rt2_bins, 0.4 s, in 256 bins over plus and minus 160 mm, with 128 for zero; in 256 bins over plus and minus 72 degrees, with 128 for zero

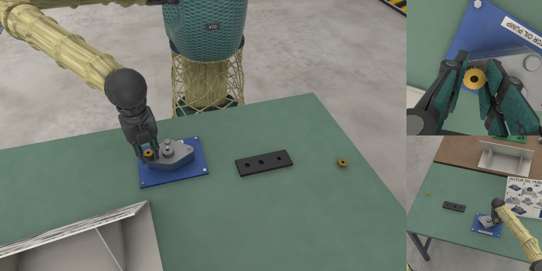R 744 -260 88, 2 0 -100, -31 95 0, 24. Camera 1170 -133 664, -63 5 -78, 11 99 -2

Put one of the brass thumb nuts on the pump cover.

0 127 128 125 128 128 128 213
